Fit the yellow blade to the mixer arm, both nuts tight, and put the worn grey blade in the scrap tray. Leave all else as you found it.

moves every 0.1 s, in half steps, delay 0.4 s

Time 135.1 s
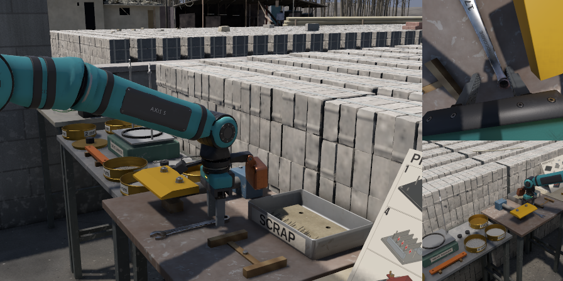C514 R503625527500600500470500595053

R498498498500500500460
R498498498500500500460
R498498498500500500460
hold
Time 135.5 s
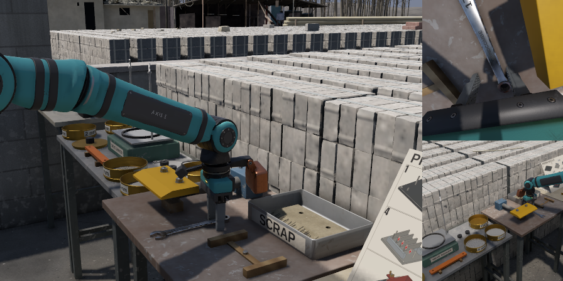C514 R503626527500600500470500595051

hold
hold
hold
hold
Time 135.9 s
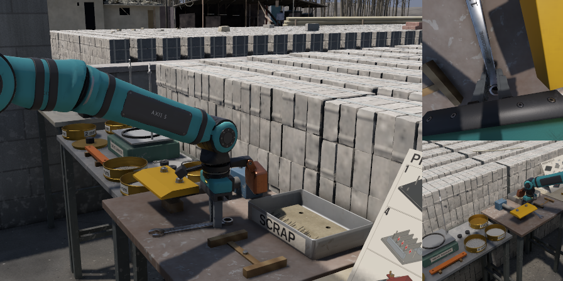C514 R503626527500600500470500595016

R500476498
R500452498
R500416498
R498388500
R493368507
R484360518500496500500
R461382549500476500500
